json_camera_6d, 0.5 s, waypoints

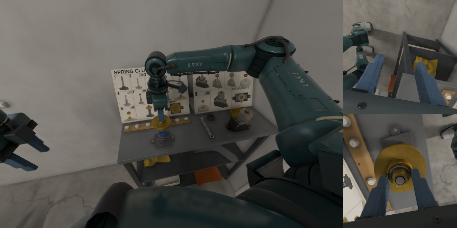R -45 7 479, -1 73 68, 17 67 -72, 33. L -381 123 323, 0 74 67, -20 -66 72, 46. Base. Camera 505, 0 -74 -68
{"right": {"position": [-0.045, 0.007, 0.479], "rotation": [0.985, -0.112, 0.129, 0.171, 0.669, -0.723], "gripper": 0.033}, "left": {"position": [-0.381, 0.123, 0.323], "rotation": [-0.979, 0.137, -0.151, -0.204, -0.659, 0.724], "gripper": 0.046}, "base": [0.000, 0.000, 0.000]}

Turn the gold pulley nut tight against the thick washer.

{"right": {"position": [-0.045, 0.007, 0.479], "rotation": [0.619, -0.531, 0.579, 0.785, 0.424, -0.452], "gripper": 0.033}, "left": {"position": [-0.381, 0.122, 0.323], "rotation": [-0.979, 0.137, -0.151, -0.204, -0.659, 0.724], "gripper": 0.046}, "base": [0.000, 0.000, 0.000]}
